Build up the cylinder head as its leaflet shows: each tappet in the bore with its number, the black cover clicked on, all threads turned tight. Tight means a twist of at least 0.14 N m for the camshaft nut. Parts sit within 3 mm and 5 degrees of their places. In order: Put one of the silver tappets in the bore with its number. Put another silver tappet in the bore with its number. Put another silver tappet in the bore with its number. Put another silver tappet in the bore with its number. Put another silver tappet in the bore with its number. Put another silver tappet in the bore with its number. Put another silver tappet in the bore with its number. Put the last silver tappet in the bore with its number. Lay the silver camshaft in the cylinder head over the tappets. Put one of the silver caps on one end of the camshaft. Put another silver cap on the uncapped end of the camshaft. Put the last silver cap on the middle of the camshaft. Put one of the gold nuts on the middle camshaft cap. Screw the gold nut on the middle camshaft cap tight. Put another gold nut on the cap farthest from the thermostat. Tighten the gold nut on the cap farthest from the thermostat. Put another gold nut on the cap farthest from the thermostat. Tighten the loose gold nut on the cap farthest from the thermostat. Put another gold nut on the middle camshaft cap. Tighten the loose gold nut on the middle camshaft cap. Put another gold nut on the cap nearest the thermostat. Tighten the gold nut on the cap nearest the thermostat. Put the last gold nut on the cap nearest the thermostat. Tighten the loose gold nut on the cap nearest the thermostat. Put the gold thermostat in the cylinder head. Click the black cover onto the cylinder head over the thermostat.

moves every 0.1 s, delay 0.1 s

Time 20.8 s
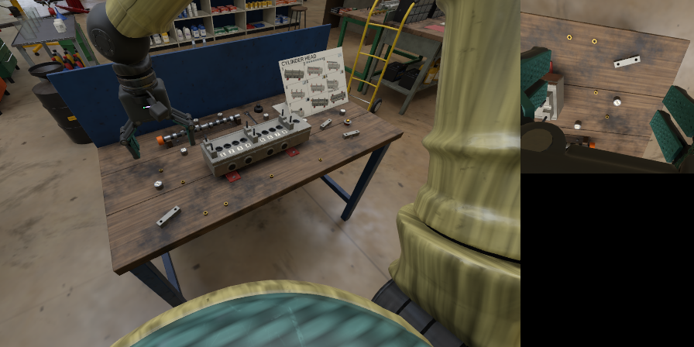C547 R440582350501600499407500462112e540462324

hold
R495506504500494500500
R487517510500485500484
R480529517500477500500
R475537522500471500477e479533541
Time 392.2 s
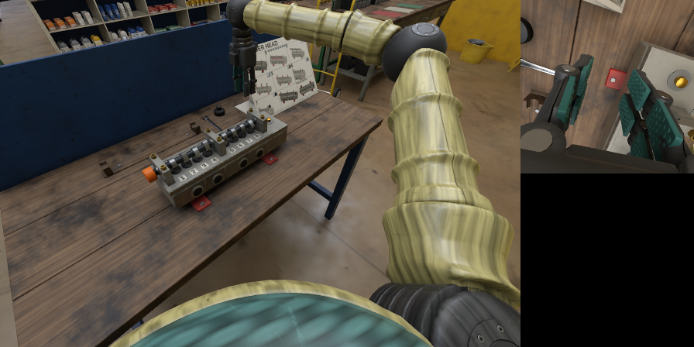C547 R477592452500600499568499427041e572539378

R456490541e430501510
R456494540e426505507
R460503537e428509503
R464512533e431515499
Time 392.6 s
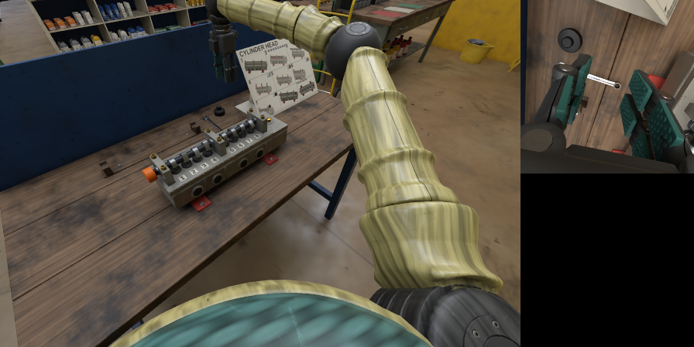C547 R461589468500600498568499427044e548541381

R470525528e437522498
R476541523e447529497
R484551516502500499500e466531498
R493551509e489527501
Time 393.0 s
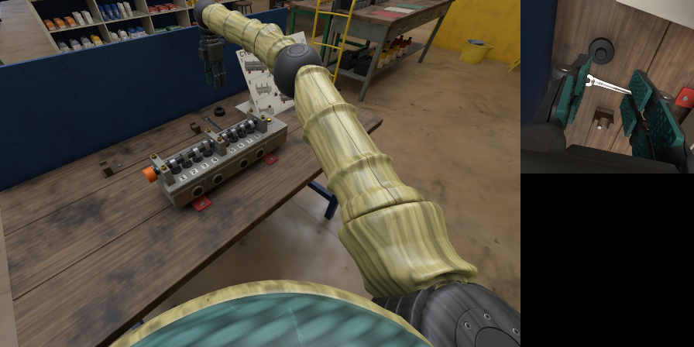C547 R448606479500600498568499427044e516554380

R499543504e503521503
R501534501e508516502
R500522500
R499509500501500500500
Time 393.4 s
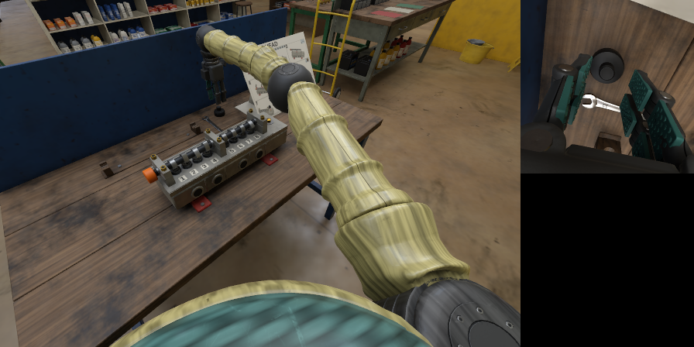C547 R448620480500600500568499427044e516560381

hold
hold
hold
hold
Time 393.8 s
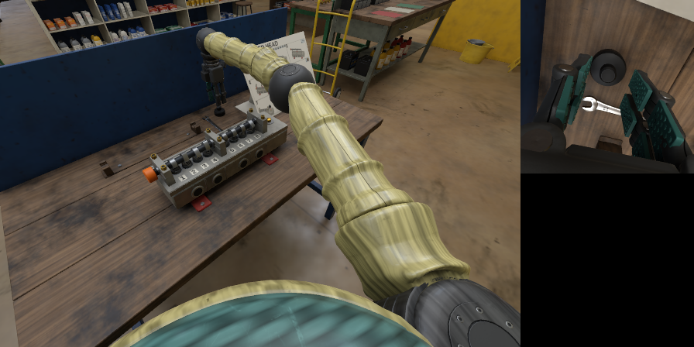C547 R448621480500600500568500426044e516561381

R500500499
R501500499
R501500500
hold
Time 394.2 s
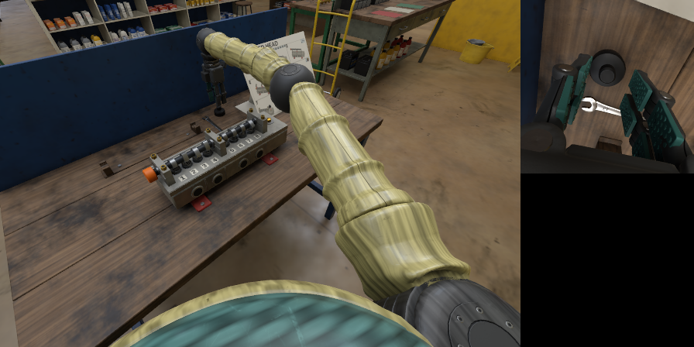C547 R448621480500600500568500426044e517561381

hold
hold
R500510499
R500519500
R500521500
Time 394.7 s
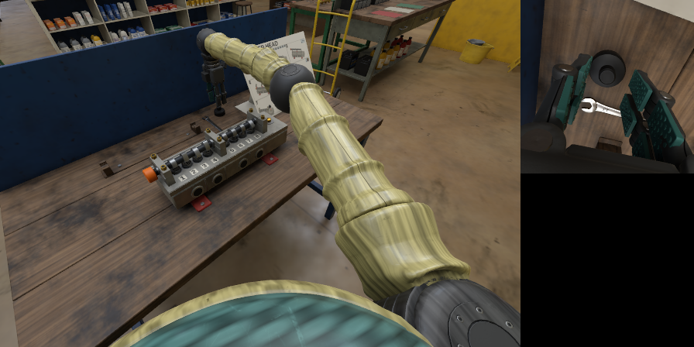C547 R448624480500600500568500426044e517563382

R499516500
R500508499
R500502499
hold
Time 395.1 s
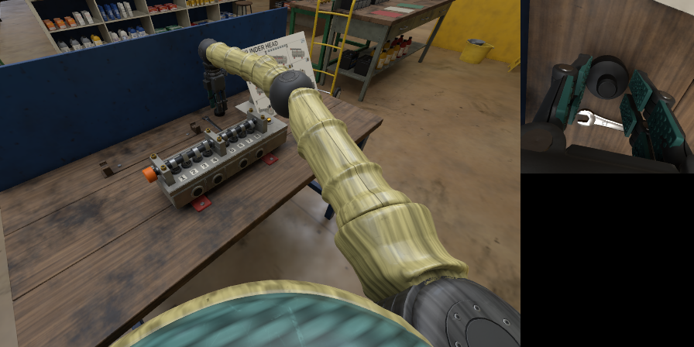C547 R448630480500600500568500426044e517565381

R500500500500500500465
hold
hold
hold
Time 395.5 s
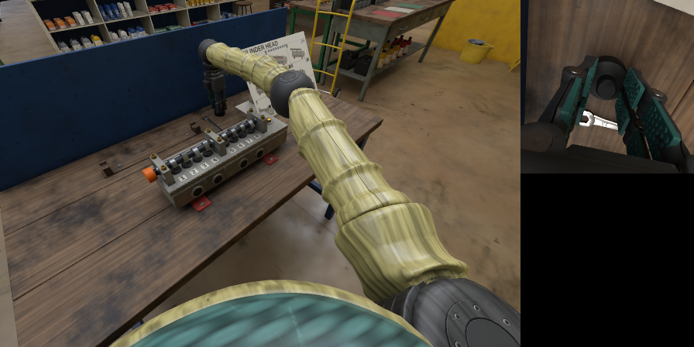C547 R448630480500600500568500426021e517565381

hold
hold
R499489500
R499478500
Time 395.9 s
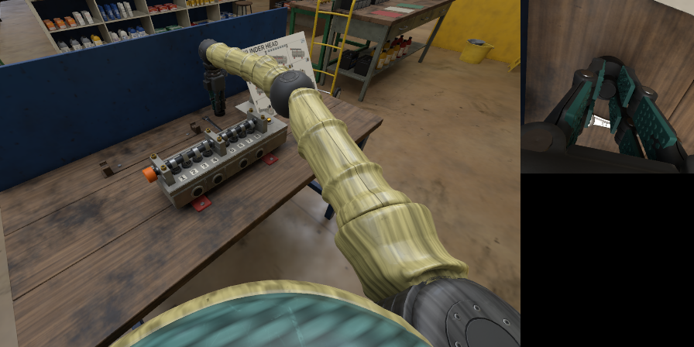C547 R448629480500600500568500426017e517564381

R500465499
R501456498e499482499
R502446497
R505442494
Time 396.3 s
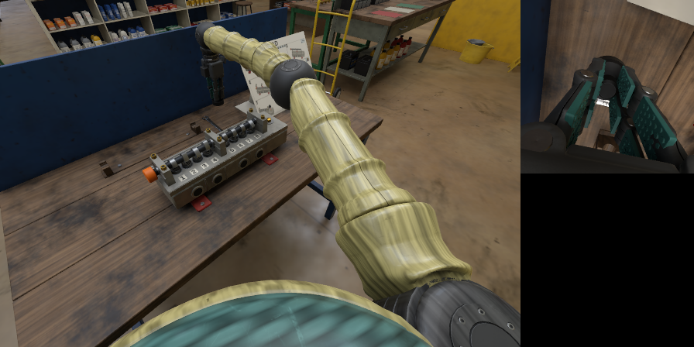C547 R448610480500600500568500427017e517556380

R514443486
R524451477e552469503
R533466470e569476503
R538481466e573483500
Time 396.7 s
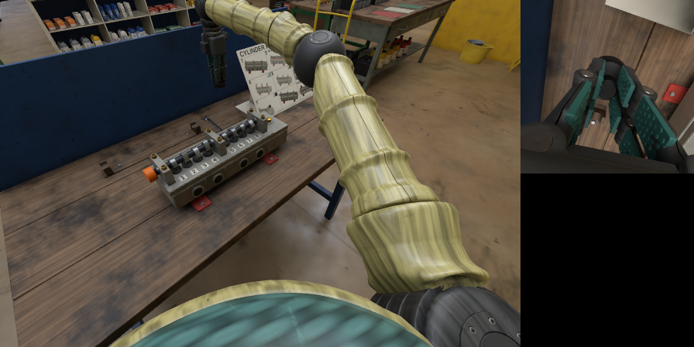C547 R456591473501600502568501427017e530544381

R540493461e574489496
R543501457e574495493
R545506456e571499490
R546508456e568501486
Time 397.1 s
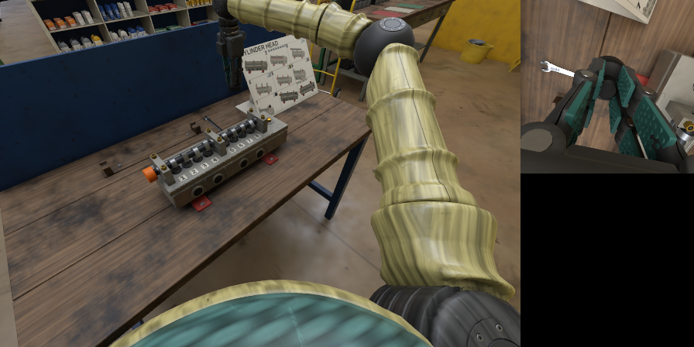C547 R474588456501600502568501427017e563538379

R545509457e563504484
R545509456498500500500e561506481
R542509459e555507480
R539510462e549508480
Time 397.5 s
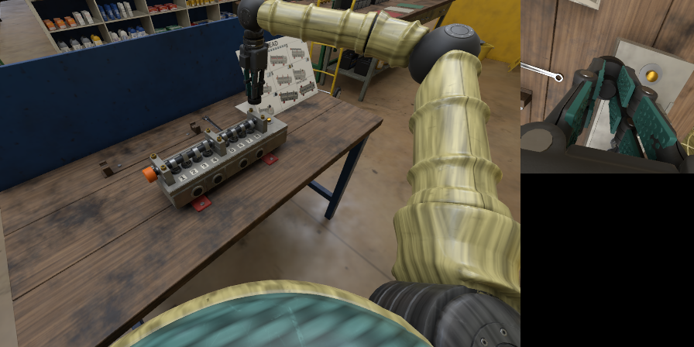C547 R494592437500600502568501426017e592539372

R528514472e534509486
R516517484
R506514493
hold
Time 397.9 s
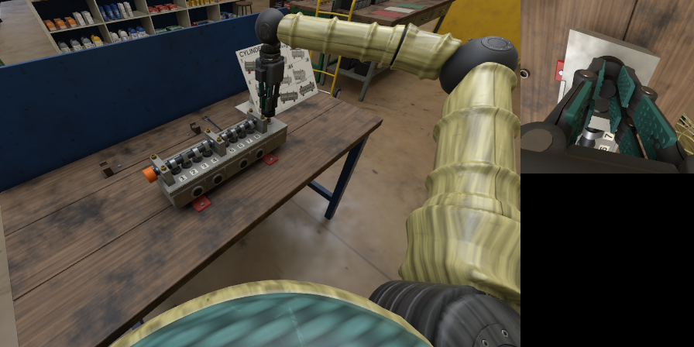C547 R504598427500600501568500426017e608543365

hold
hold
hold
hold
R499500500
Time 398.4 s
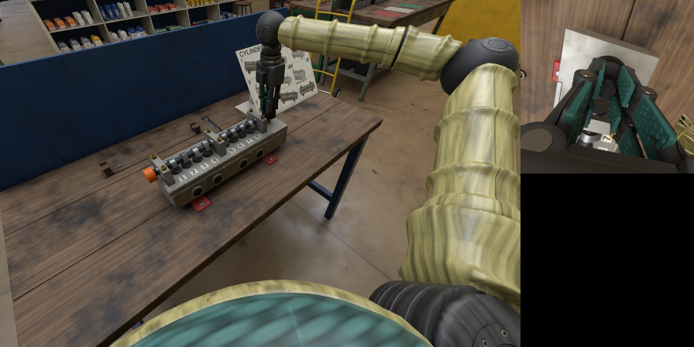C547 R504599427500600500568500426017e608544365

hold
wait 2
R499501499
R499503499
R500504499
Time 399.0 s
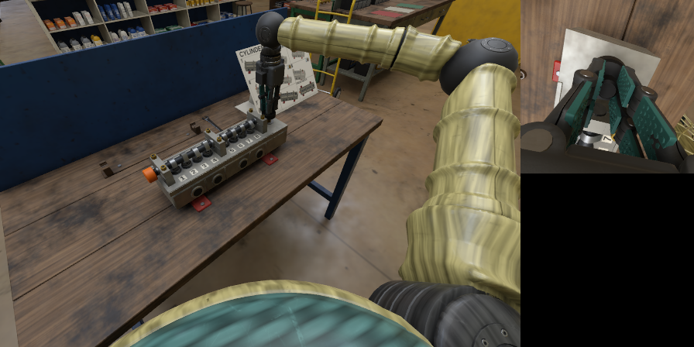C547 R504599427500600500568500426017e608544365

R500504500
R500505500
R499505499
R499504499
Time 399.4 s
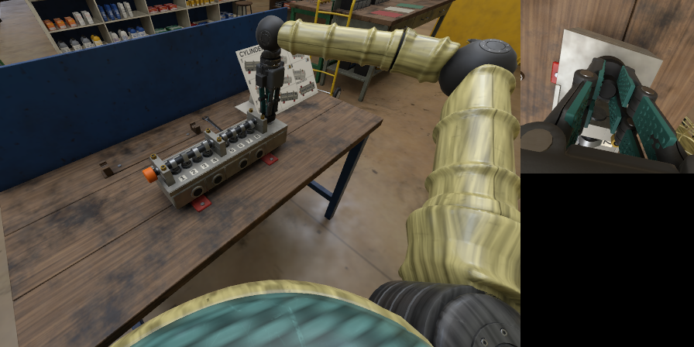C547 R504602427500600500568500426017e608544365

R500504499
R500505500
R500505500
R499504500
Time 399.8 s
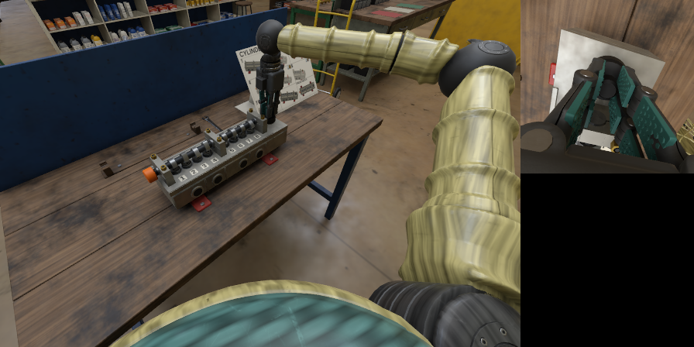C547 R504604427500600500568500426017e608545366

R499504499
R499504499
R499506499
R499508500
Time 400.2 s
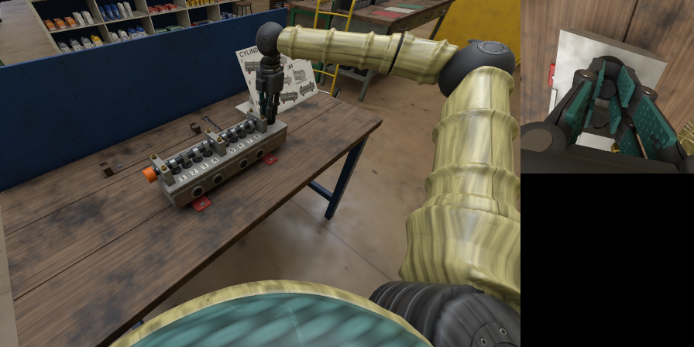C547 R504605427500600501568500426017e608545366

R500510500
R500511500
Re501508501
hold
hold
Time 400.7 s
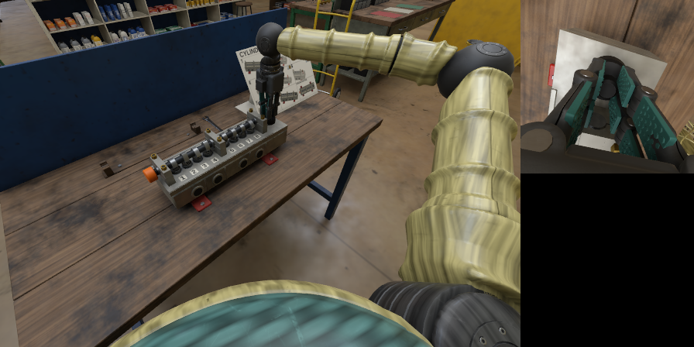C547 R504605427500600501568500426017e608546366

R499505500
R499501500
R499499500
R499498500
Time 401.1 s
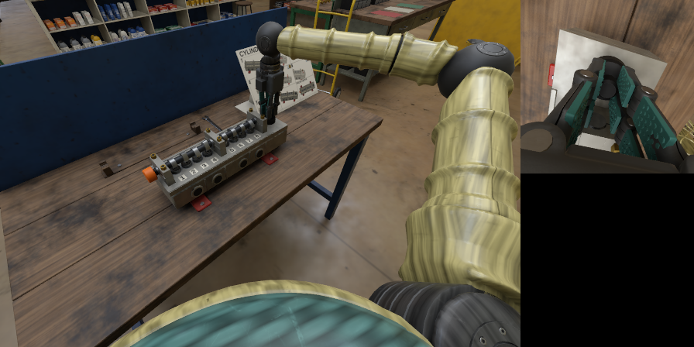C547 R504604427500600500568500426017e608546366

hold
hold
R499499499
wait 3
R499500500500500500515
hold
hold
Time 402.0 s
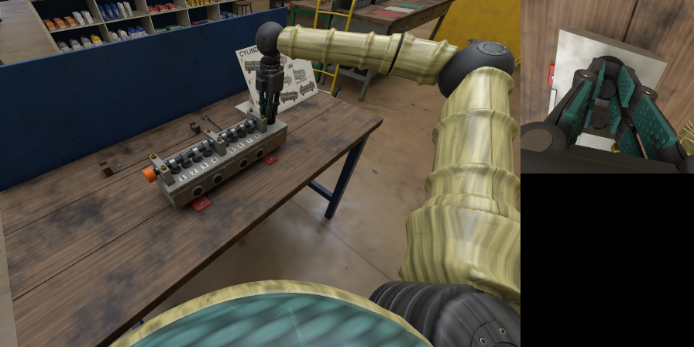C547 R504605427500600501568500426021e608545366

R500499499
R500495499
R500486500
R499475500500500500508
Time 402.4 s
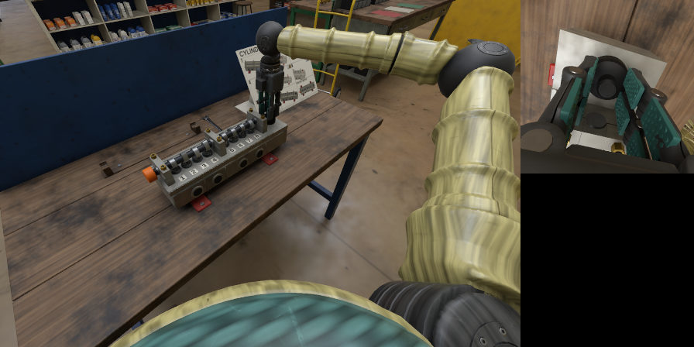C547 R504604427500600500568500426032e608545365

R499465499e498489498
R502459496500500500520e500490497
R508456491
R514459485500500500512
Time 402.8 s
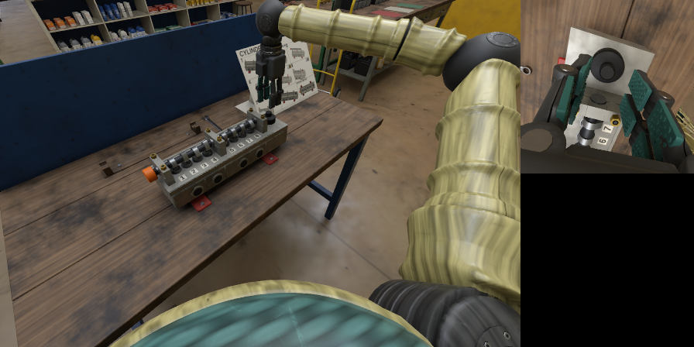C547 R505587426500600501568500426054e609539363

R519468478
R522479475499500500506
R519488478e521503487
R514494485e514505492
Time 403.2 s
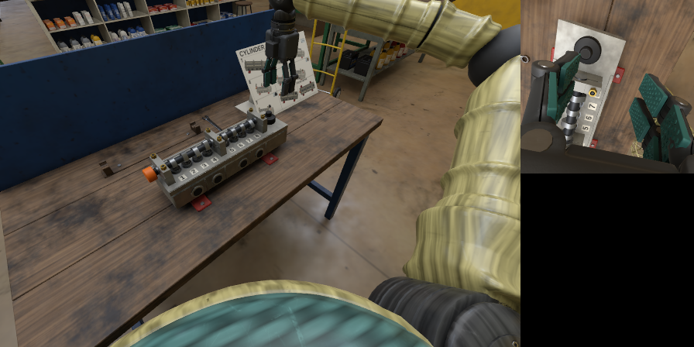C547 R514575417500600501568501426070e618537357

R506498493
hold
hold
hold
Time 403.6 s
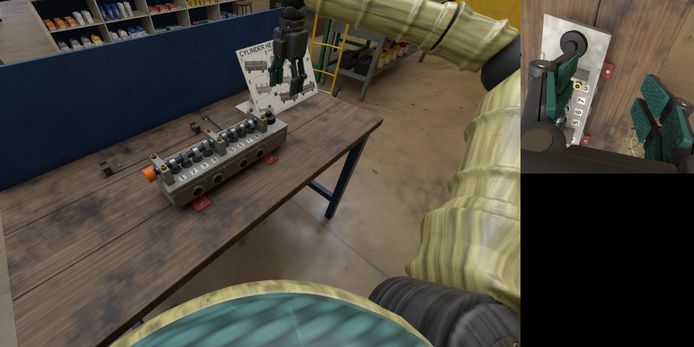C547 R516574414500600500568500426070e620537356

hold
hold
hold
R500499499
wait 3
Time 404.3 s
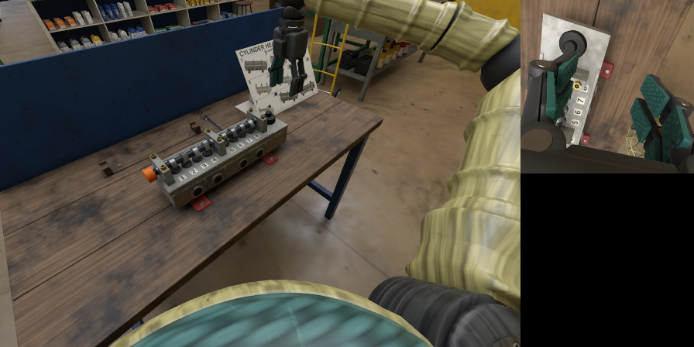C547 R516574414500600500568500426070e620537356

hold
hold
hold
hold
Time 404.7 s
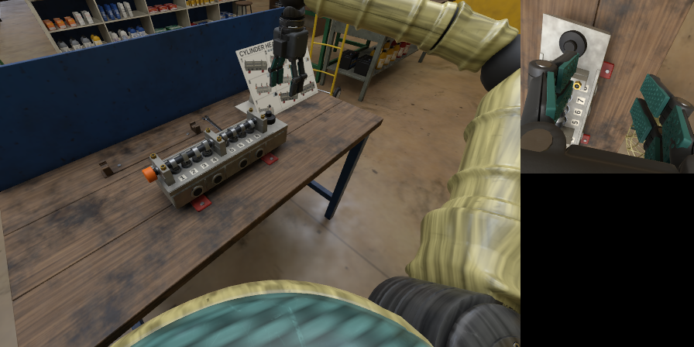C547 R516574414500600500568500426070e620537356

hold
hold
hold
hold
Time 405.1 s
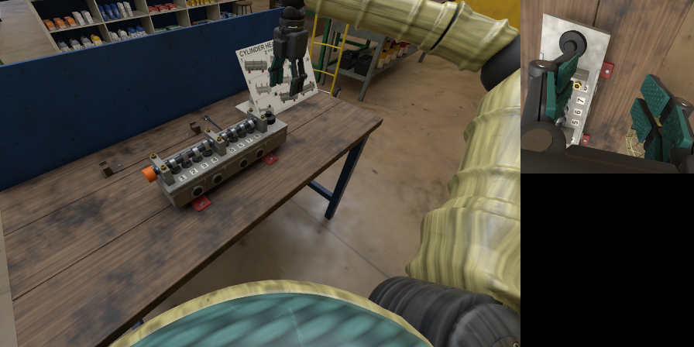C547 R516574414500600500568500426070e620537356

done
